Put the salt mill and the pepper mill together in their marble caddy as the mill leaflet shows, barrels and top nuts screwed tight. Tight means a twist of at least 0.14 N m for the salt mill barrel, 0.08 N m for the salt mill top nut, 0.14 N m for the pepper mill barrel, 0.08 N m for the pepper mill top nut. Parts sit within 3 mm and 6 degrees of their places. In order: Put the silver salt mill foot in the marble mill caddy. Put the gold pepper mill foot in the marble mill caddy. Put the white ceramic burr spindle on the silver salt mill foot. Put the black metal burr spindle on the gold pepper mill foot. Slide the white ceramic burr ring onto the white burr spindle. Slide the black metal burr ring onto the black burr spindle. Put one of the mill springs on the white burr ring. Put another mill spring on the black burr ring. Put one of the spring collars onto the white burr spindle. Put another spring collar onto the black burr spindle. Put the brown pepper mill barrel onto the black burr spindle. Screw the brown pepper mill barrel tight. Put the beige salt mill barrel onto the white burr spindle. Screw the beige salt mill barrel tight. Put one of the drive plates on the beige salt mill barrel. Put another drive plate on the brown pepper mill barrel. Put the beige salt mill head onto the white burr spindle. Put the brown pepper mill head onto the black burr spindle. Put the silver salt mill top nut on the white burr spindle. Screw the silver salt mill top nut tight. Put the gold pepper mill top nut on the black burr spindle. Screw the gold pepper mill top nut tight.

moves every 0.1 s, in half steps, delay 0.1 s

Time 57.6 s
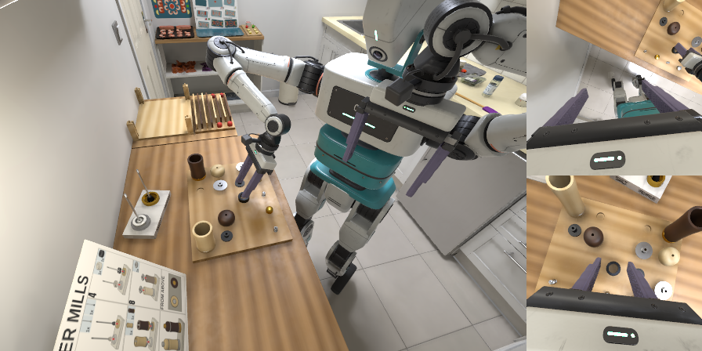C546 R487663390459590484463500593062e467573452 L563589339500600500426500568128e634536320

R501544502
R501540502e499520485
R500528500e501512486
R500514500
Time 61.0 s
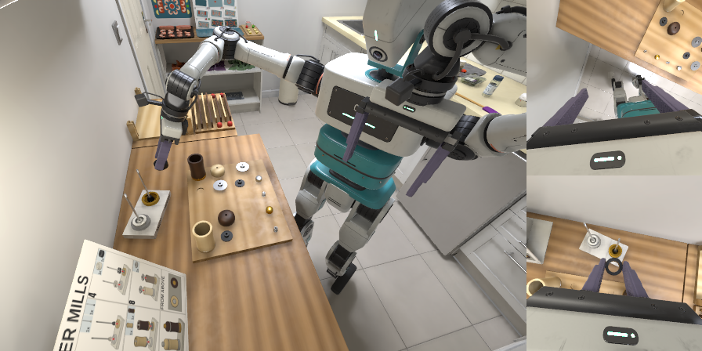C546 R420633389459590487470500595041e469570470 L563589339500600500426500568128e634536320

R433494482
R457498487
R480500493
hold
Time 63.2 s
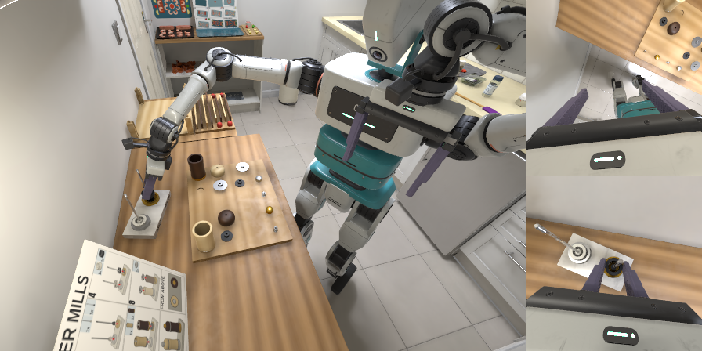C546 R404667385458590488472500596041e466583457 L563589339500600500426500568128e634536320

hold
hold
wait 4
R499502503
R499504503
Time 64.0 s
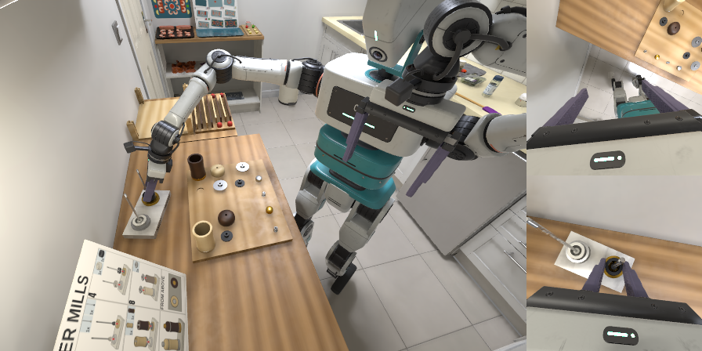C546 R404669385458590488472500596041e466583456 L563589339500600500426500568128e634536320

R500508500
R500510500
R500512500
R500512500
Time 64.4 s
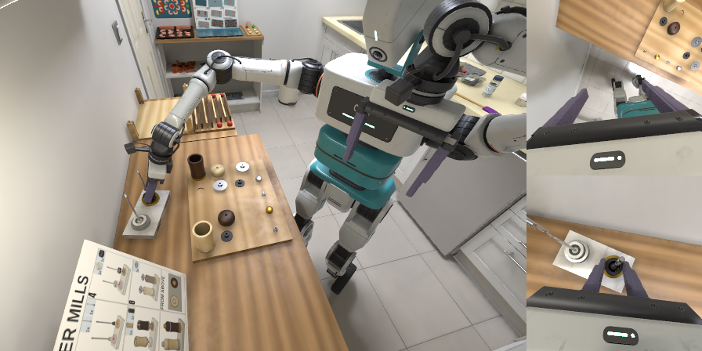C546 R404670385458590488472500596041e465584456 L563589339500600500426500568128e634536320

R500508500
hold
hold
R500504500500500500517
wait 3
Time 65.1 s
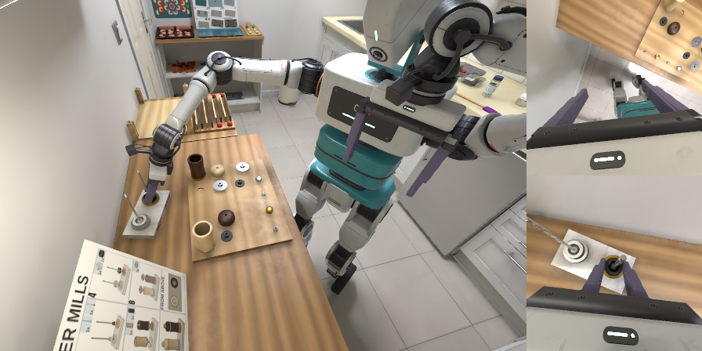C546 R404671385457590488472500596041e465585456 L563589339500600500426500568128e634536320

hold
hold
R503498501
R515494503500492500500
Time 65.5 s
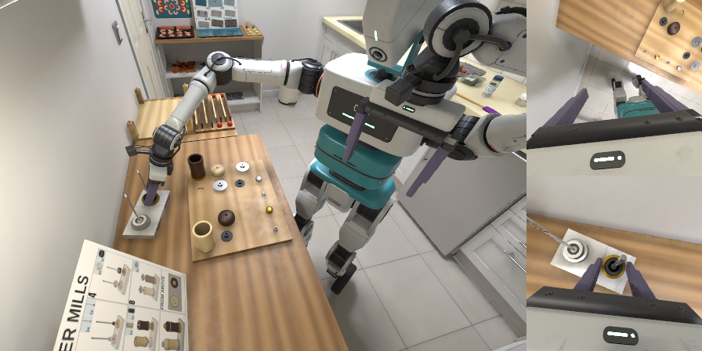C546 R404672385458590488472500596058e465585456 L563589339500600500426500568128e634536320

R533490507500482500475
R560486513500470500500
R582482517502458499500
R597482515501448497500
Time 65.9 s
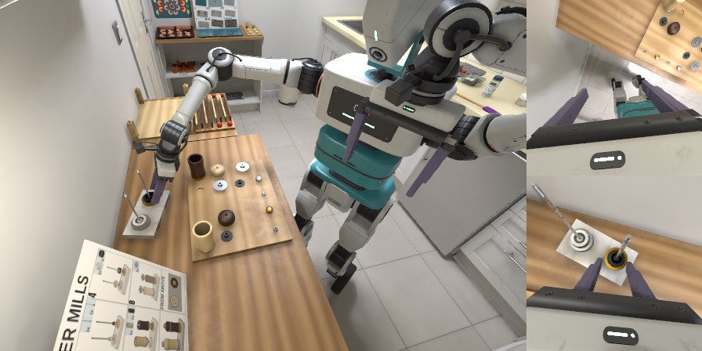C546 R411670387459590482460500591058e466583464 L563589339500600500426500568128e634536320

R607486512501444497500e516494580
R609490509499442498500e518500570
R612492505499440498500e518508563
R614496504501438497500e518506554
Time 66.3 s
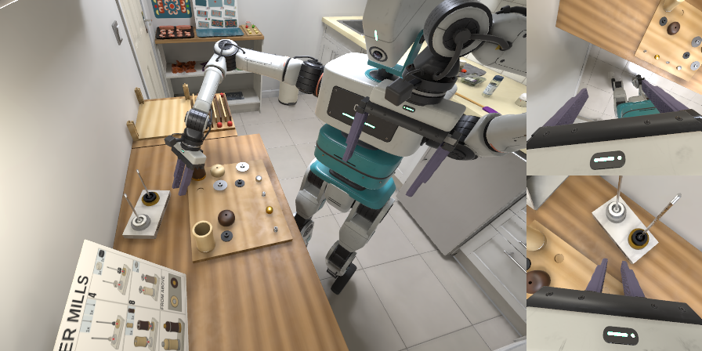C546 R434667389469590468427500568033e469583481 L563589339500600500426500568128e634536320

R615498506502438499500
R615498506502438499500
R613496507501438497500
R614496508501438497500
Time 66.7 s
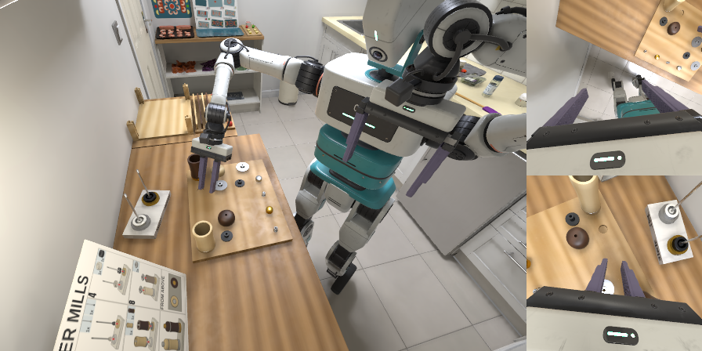C546 R459666391487590458404499528033e473585491 L563589339500600500426500568128e634536320

R614496508499438498500
R615498510499438498500
R613498511502440499500
R609498511502442499500e491490484
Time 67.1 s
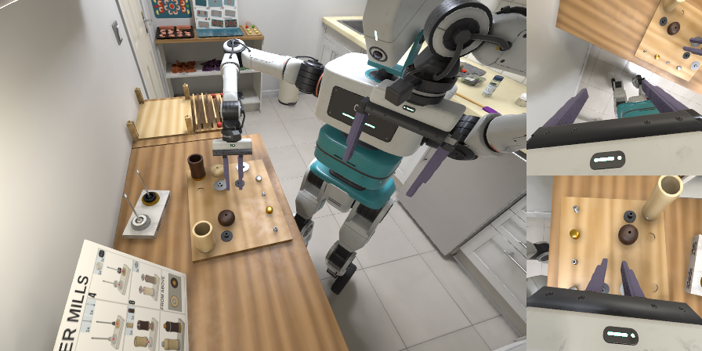C546 R486665393510590457403499476033e474586494 L563589339500600500426500568128e634536320

R599496510501446497500e489486476
R577496508501458497500
R551498506501472497500
R524500503499486498500
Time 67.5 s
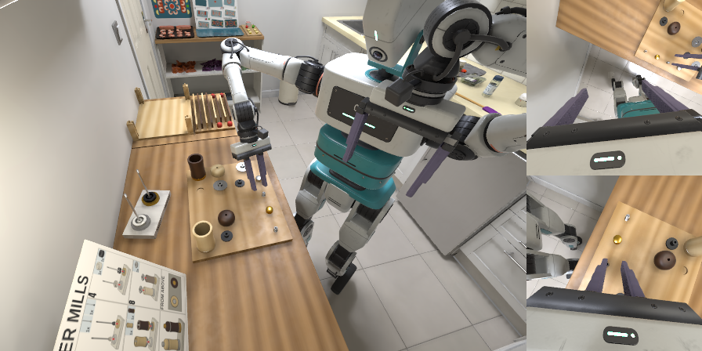C546 R505664395524590464417500444033e472584489 L563589339500600500426500568128e634536320

R507500501500496500500
hold
hold
hold
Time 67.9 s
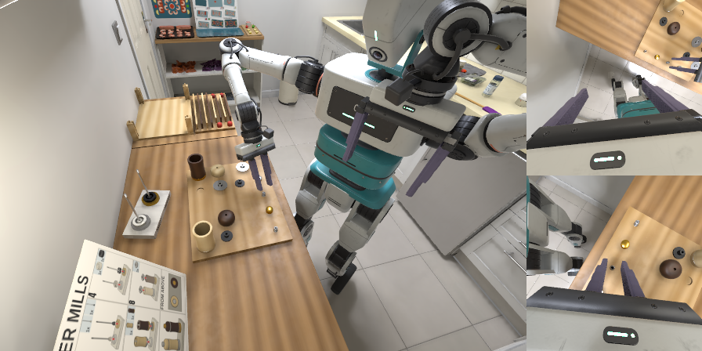C546 R507664395526590465419500441033e472584489 L563589339500600500426500568128e634536320

hold
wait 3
R501512502
R501524502
R503538501
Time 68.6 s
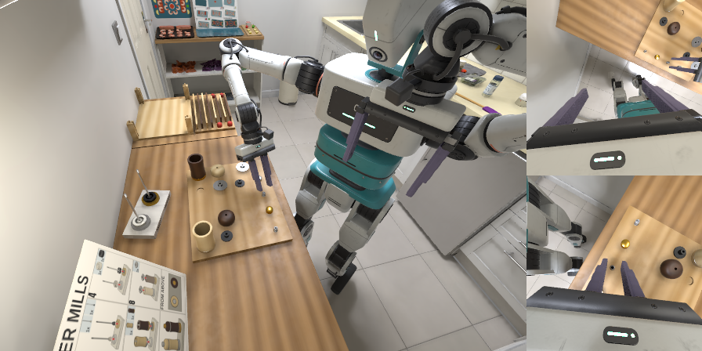C546 R507666395526590465419500441033e472584489 L563589339500600500426500568128e634536320

R501546502e494520494
R501540502
R500528500
R500514500
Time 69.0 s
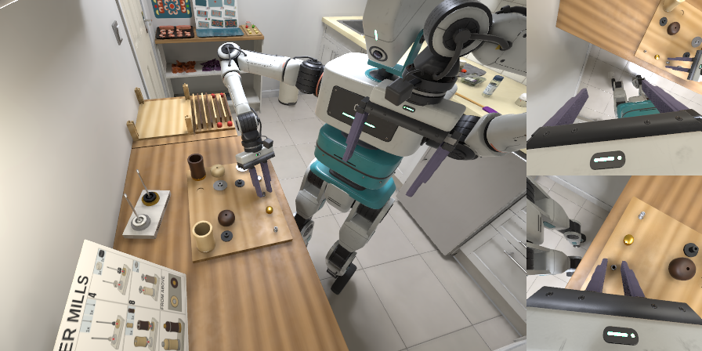C546 R508675395526590465419500441033e471588486 L563589339500600500426500568128e634536320

hold
hold
R500500500500500500467
hold
hold
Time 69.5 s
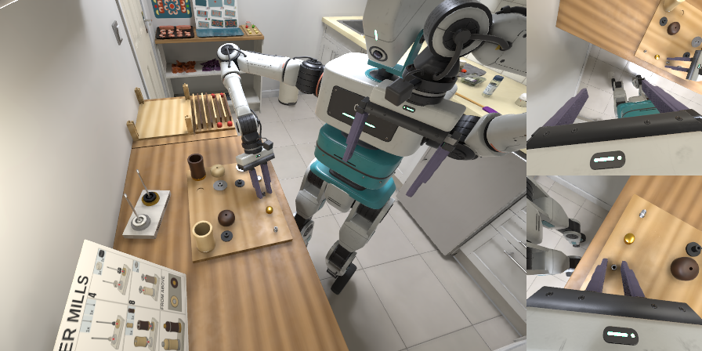C546 R508675395526590465419500441026e471588486 L563589339500600500426500568128e634536320

hold
hold
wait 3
R492488498500504500500
R479476491500510500500
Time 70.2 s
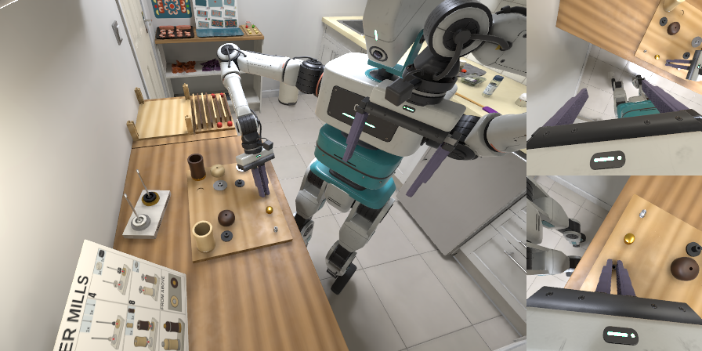C546 R508675395526590465419500441011e471588486 L563589339500600500426500568128e634536320

R448468480500524500500
R423464471500538500500
R410462465500546500500
R405462463500548500500
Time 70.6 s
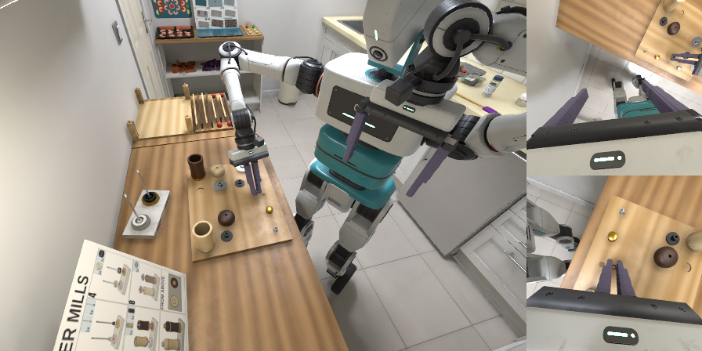C546 R495668390518590460408500460011e472586489 L563589339500600500426500568128e634536320

R402460462498548501500e497482490
R401460465499550503500
R401460465501550502500
R401460465501548502500
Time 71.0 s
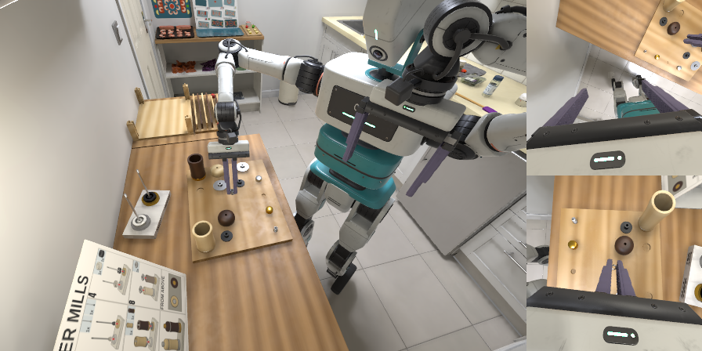C546 R474659383502590456400500496011e470582485 L563589339500600500426500568128e634535320

R401460465499548503500
R402460467498550501500e491476459
R402458467498550501500
R400458468501550502500
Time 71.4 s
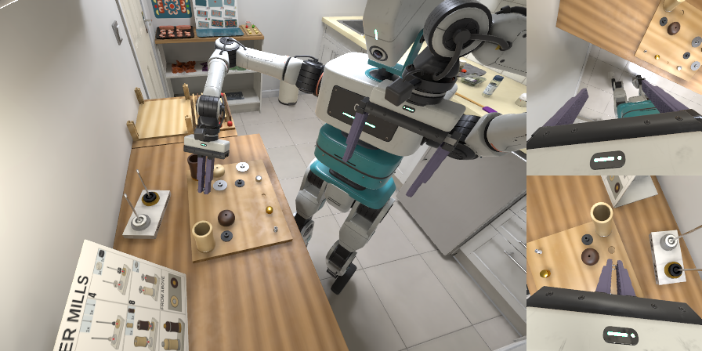C546 R455652376488590458404501528011e469579479 L563589339500600500426500568128e634535320

R401460470501548502500
R403460469499548503500
R403462469499550503500
R404462470501550502500e503474418
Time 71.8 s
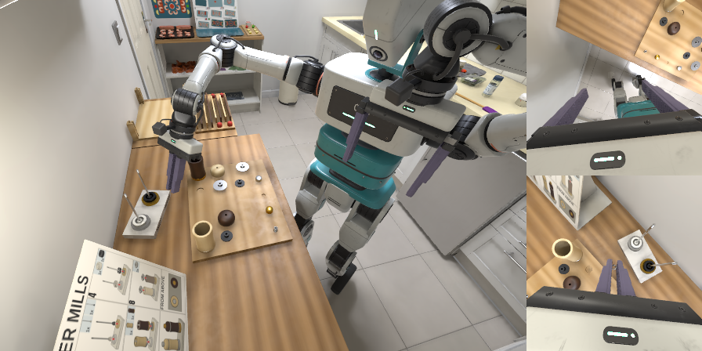C546 R431641369472590466424501565011e467574462 L563589339500600500426500568128e634535320

R409462472501546502500
R417464473499542503500
R435474481499532503500
R457484487501522502500
